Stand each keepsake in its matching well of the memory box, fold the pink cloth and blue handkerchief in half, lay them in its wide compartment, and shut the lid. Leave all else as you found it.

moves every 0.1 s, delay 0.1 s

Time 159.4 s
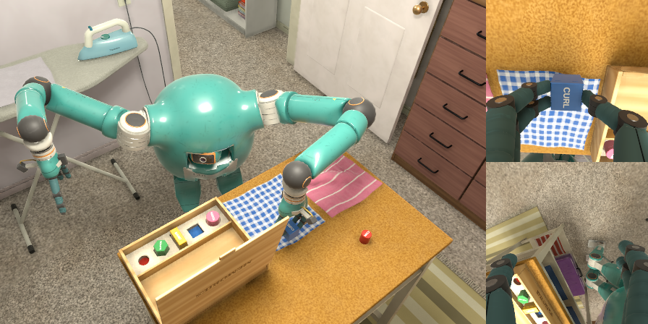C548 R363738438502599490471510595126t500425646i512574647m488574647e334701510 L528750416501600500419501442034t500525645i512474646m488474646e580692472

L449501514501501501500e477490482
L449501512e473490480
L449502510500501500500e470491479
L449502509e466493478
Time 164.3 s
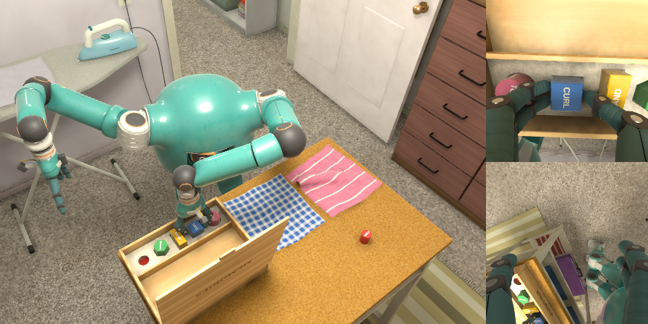C548 R363738438502599490471510595126t500425646i512574647m488574647e334701510 L458769428502600499417502444042t500530645i512471647m488471647e528691444

L500491500
L500480500
L500477500
L500482500
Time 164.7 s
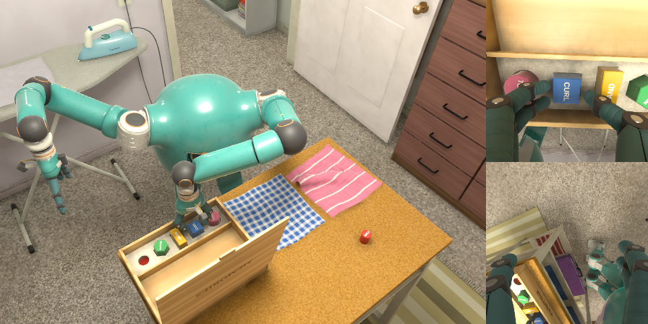C548 R363738438502599490471510595126t500425646i512574647m488574647e334701510 L458763428502600499417501444043t500530645i512471647m488471647e528689445

L500489500
hold
hold
L516500499499503500500t500503500i500497500m500497500
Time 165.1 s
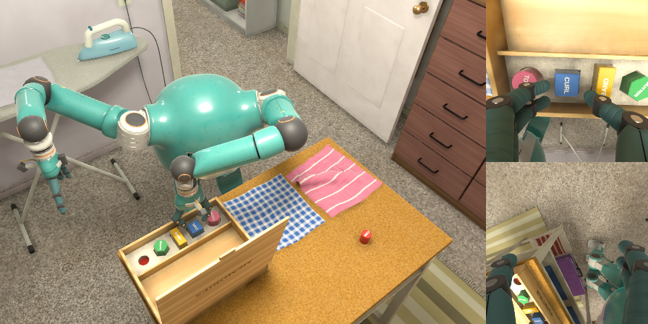C548 R363738438502599490471510595126t500425646i512574647m488574647e334701510 L458759428502600499417502444043t500530645i512471647m488471647e529687446

L533499499499506500500t500508500i500492500m500492500
L546498499499508500500
L552498499499509500500e547498515
L554498498499510500500
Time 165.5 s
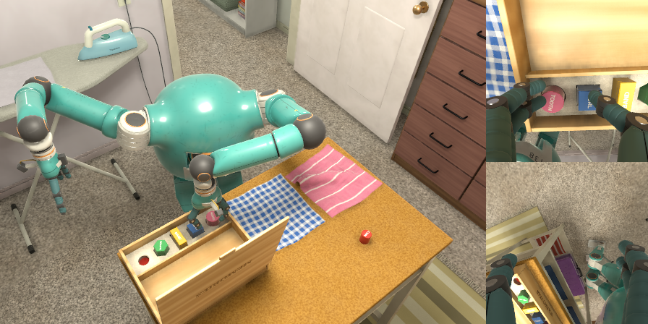C548 R363738438503599490471510595126t500425646i512574647m488574647e334701510 L474759427502600497412500452056t500537645i512464647m488464647e541687449

L554498498499510499500
L554498498499510499500
L555498498498510499500
L555498498498510499500e542506530
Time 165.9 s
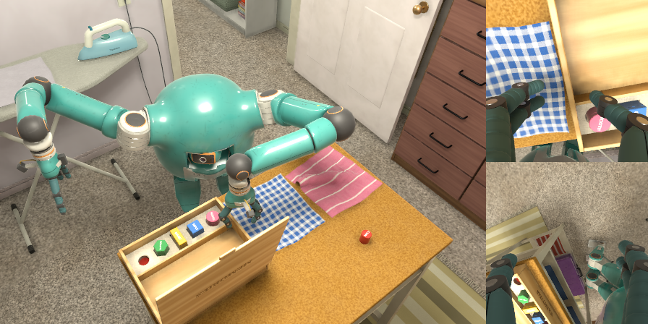C548 R363738438503599490471510595126t500425646i512574647m488574647e334701510 L498758426502600495406500466058t500538645i512463647m488463646e562688458

L555498498499510499500e538506532
L554499498499510500500e535510533
L553500498498510500500e532512534
L553500498498510499500e528510535
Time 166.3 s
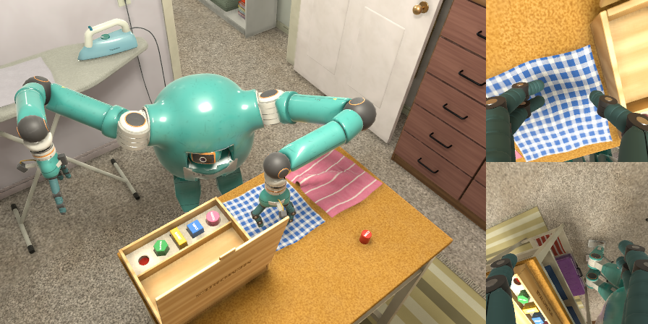C548 R363738438503599490471510595126t500425646i512574647m488574647e334701510 L522757425501600492402499481058t500538645i512463647m488463646e580692472

L554500497498510499500e524508535
L555501497499510500500
L555501498499510500500
L555501498498510500500
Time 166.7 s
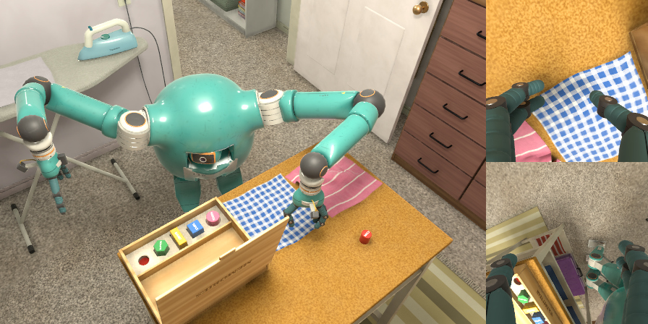C548 R363738438503599490471510595126t500425646i512574647m488574647e334701510 L547758424499599490400499496058t500538645i512463647m488463646e592697487

L554501497498510499500
L555502497498510499500
L554502497498510500500
L555502497498510500500
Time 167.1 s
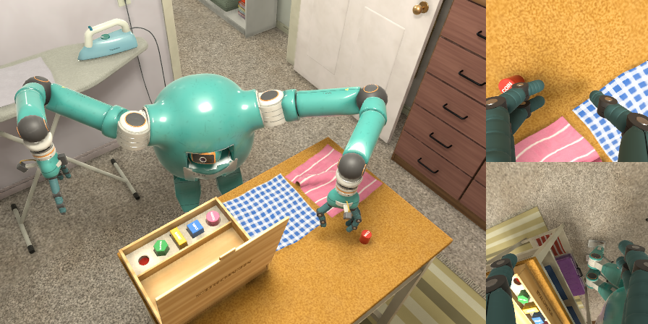C548 R363738438503599490471510595126t500425646i512574647m488574647e334701510 L571758423498599487401499511058t500538645i512463647m488463646e597701500

L552502497498510499500
L541501498499508499500
L529501499499505499500
L515500499499503499500e499496502
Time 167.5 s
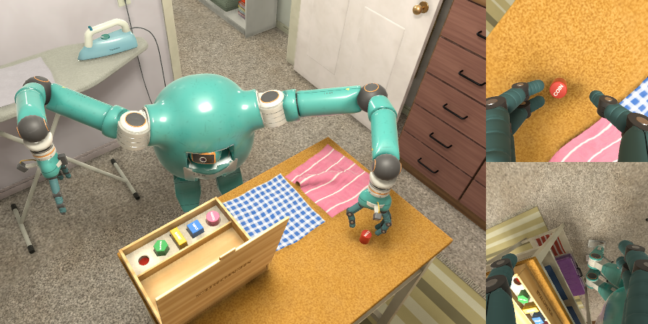C548 R363738438502599490471510595126t500425646i512574647m488574647e334701510 L591759422495599486403499524058t500538645i512463647m488463646e599704505

L505500500e499496501
hold
hold
L499510502t500496500i500504500m500504500
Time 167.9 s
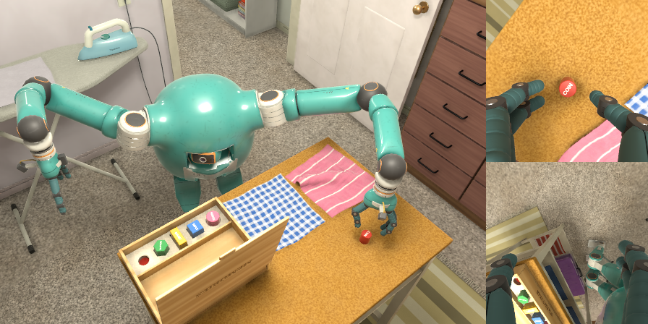C548 R363738438502599490471510595126t500425646i512574647m488574647e334701510 L594759422496599485403500525058t500538645i512463647m488463646e599703505

L498519503t500495500i500505500m500505500
L498523504t500495500i500505500m500505500
L498522503t500495500i500505500m500505500
L499519502t500498500i500501500m500501500
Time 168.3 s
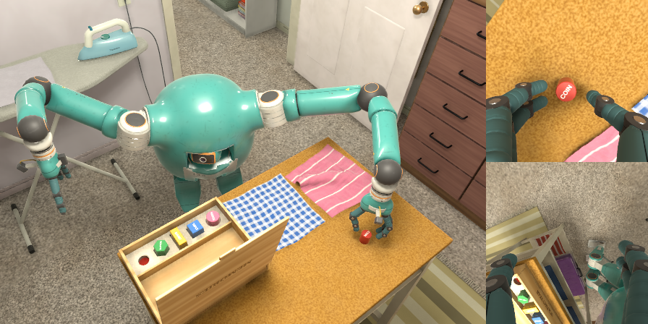C548 R363738438502599490471510595126t500425646i512574647m488574647e334701510 L593767423496599486403500525049t500533645i512467647m488467647e599704506

L500513500t500496499i500503499m500503499
L500507500t500498500i500503500m500503500
L500502500t500496500i500503500m500503500
Lt500491498i500507499m500506499
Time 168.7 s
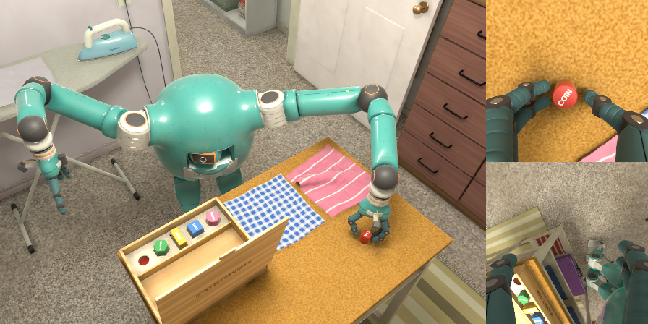C548 R363738438502599490471510595126t500425646i512574647m488574647e334701510 L593772423496599486403500525042t500530645i512471646m488471646e600705506

Lt500498500i500502500m500501500
Lt500498501i500503501m500503501
L500499499t500498501i500504501m500509501
L500498499t500496500m500506500
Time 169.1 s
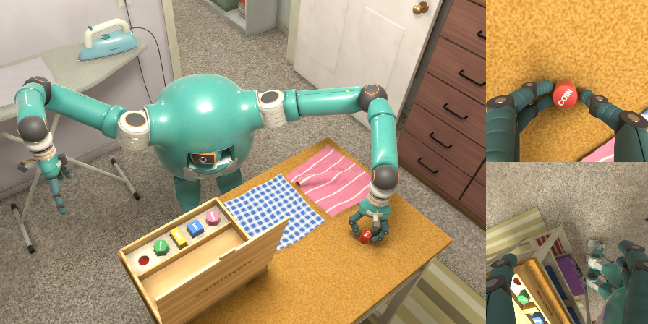C548 R363738438502599490471510595126t500425646i512574647m488574647e334701510 L593772423496599485403500525034t500526645i512474647m488474647e600705506

Lt500495500i500506500m500506500
Lt500495500i500506500m500504500
Lt500499499i500502499m500502499
Lt500494498i500505498m500506498
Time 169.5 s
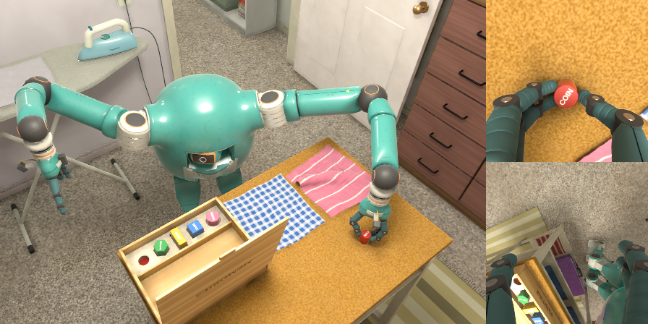C548 R363738438502599490471510595126t500425646i512574647m488574647e334701510 L593771423496599485403500525025t500522646i512480647m488480647e600705506

Lt500489496i500508497m500509497
Lt500487496i500508497m500509497
L500497500t500487496i500509497m500510497
L500485500
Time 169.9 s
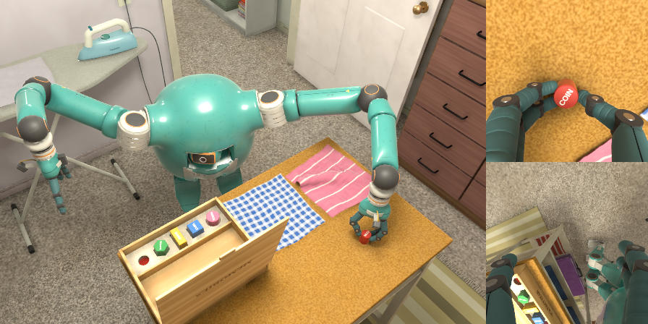C548 R363738438502599490471510595126t500425646i512574647m488574647e334701510 L593771423496599486403500525023t500521645i512480646m488481646e600705506

L499470499i500510497
L493460499
L483458498501500500500
L468471497
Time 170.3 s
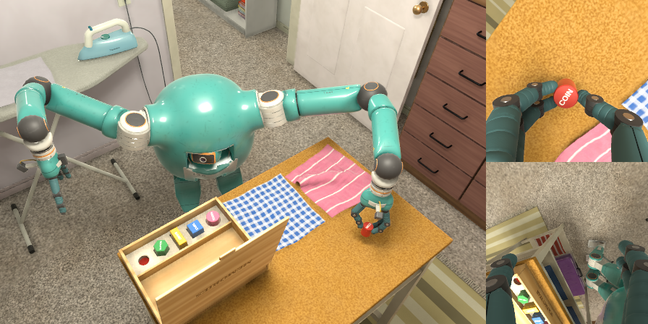C548 R363738438502599490471510595126t500425646i512574647m488574647e334701510 L591757422496599485403500525022t500520645i512480646m488481646e599704506

L454486495
L449495495e494491484
L448498495
L447499495
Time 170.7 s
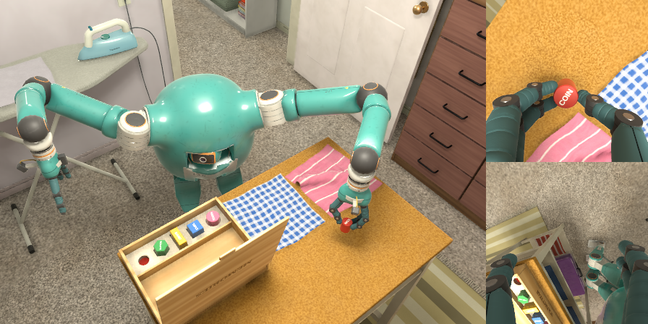C548 R363738438502599490471510595126t500425646i512574647m488574647e334701510 L568751420497599486403500525022t500520645i512480646m488481646e596699499

L447500495
L447499495
L447499495e485490472
L448499495e482489471
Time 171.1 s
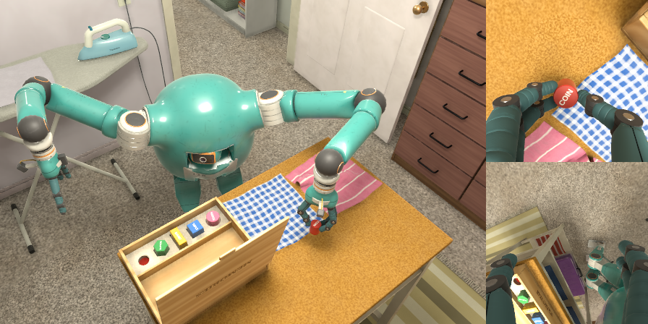C548 R363738438502599490471510595126t500425646i512574647m488574647e334701510 L548751419497599486403501525022t500520645i512480646m488481646e593698490

L448499495e479490469
L448499495e477490469
L448499495
L449500495
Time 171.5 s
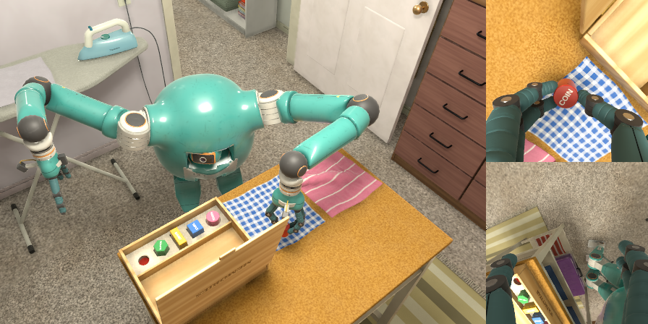C548 R363738438502599490471510595126t500425646i512574647m488574647e334701510 L524750416497599486403501525022t500520645i512480646m488481646e584693476

L449500495
L449500495500501500500e465492471
L448501495e461492472
L447501495500500500500e460494474
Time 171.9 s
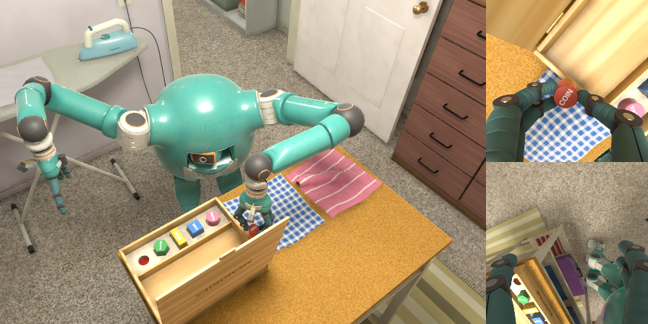C548 R363738438502599490471510595126t500425646i512574647m488574647e334701510 L501751414497599486403501526022t500520645i512480646m488481646e570690463

L448501494e458496476
L449501494e457497479
L448502495e455499481
L448502495e453500484
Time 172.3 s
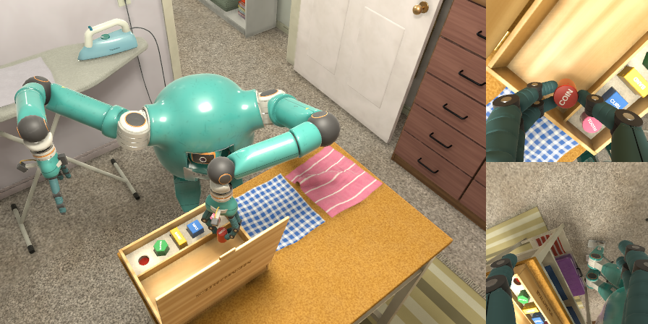C548 R363738438502599490471510595126t500425646i512574647m488574647e334701510 L478751412497599487403501526022t500520645i512480646m488481646e551687452

L448502494499500500500
L448502494
L448502494
L448502495
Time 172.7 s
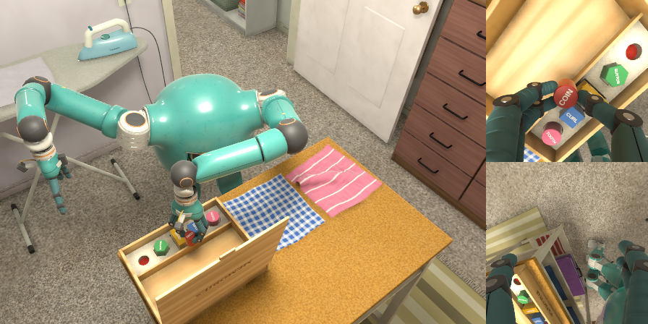C548 R363738438502599490471510595126t500425646i512574647m488574647e334701510 L455752410497599487403501526022t500520645i512480646m488481646e529688446

L448501495
L449501494
L451501494499500500500
L461501496
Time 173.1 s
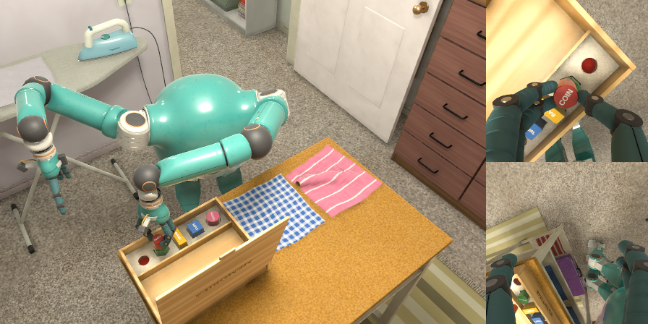C548 R363738438502599490471510595126t500425646i512574647m488574647e334701510 L432753408497599487403501526022t500520645i512480646m488481646e505693445

L474500497
L487500498
hold
hold
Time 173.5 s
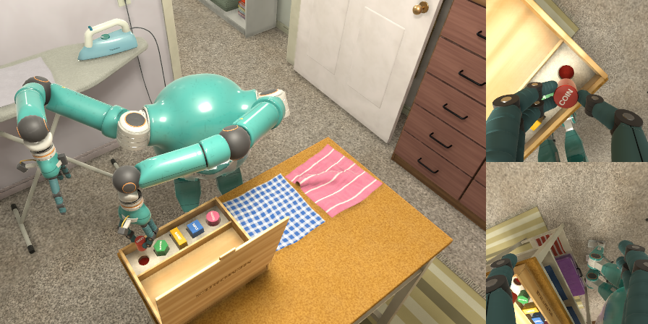C548 R363738438502599490471510595126t500425646i512574647m488574647e334701510 L422754407498599487403501526022t500520645i512480646m488481646e491697448

hold
L499506494
L498512489
L498516490
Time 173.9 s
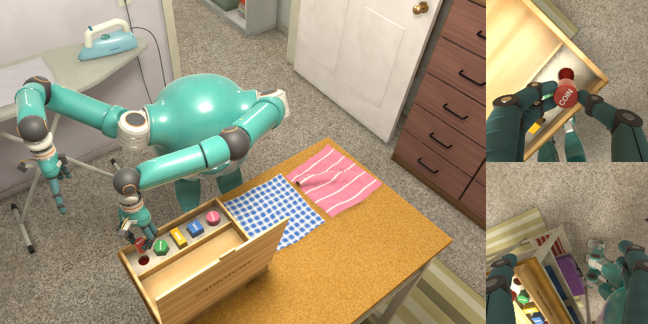C548 R363738438502599490471510595126t500425646i512574647m488574647e334701510 L422755406497599487403501526022t500520645i512480646m488481646e490698448

L499517493500501499500
L500516497
L500514499500500500500i500509498
L500508500
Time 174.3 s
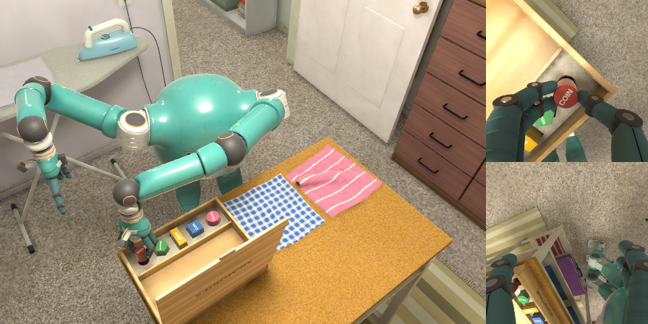C548 R363738438502599490471510595126t500425646i512574647m488574647e334701510 L421763403498599487404501526022t500520645i512480646m488481646e488703448

hold
hold
L500500500
L500502500501500500500
L500505500
